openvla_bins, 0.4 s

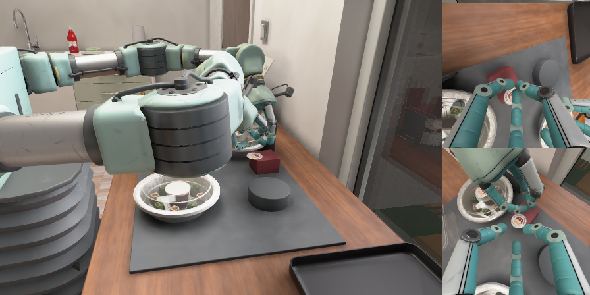R 67 -29 791, 30 46 84, 48 69 -54, 31, tips 0 -27 147, 19 11 147, -19 11 147. L 130 -23 850, 23 97 -8, 38 -17 -91, 5, tips 0 7 147, 11 -6 147, -11 -6 147. Base. Camera 425, 2 -91 -41

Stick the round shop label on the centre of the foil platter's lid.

131 142 137 129 123 113 23 128 136 125 119 123 124 138 123 124 128 128 128 128 128 128 0 128 128 128 124 130 128 131 130 128 128 128 128
